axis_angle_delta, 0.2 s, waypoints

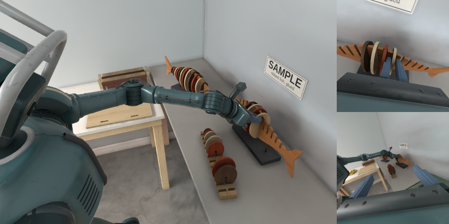R 333 -407 316, 53 84 -8, 84 -53 -2, 110. L 713 101 148, 83 -12 -55, -15 -99 0, 14. Base. Camera 204 -372 681, 27 75 -60, 91 -40 -8

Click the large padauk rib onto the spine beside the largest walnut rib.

right position: 0.0 0.0 0.0
left position: -0.8 0.1 2.5; rotation: 0.24 0.97 -0.05 0.8
base: 0.0 -0.1 0.0
